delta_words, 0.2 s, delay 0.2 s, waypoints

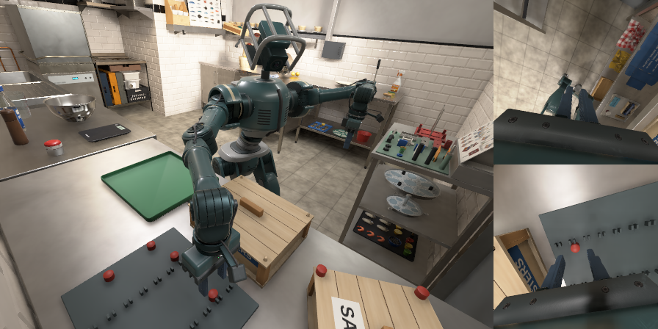R -37 465 285, 1 100 0, -66 0 -75, 42. L 458 377 859, 0 100 0, -49 0 -87, 14. Base. Camera 543, 4 51 86, 100 -8 0

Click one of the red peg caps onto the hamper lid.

R down 17 near 2 tipaway 0 L away 1 tipaway 0 B500500500
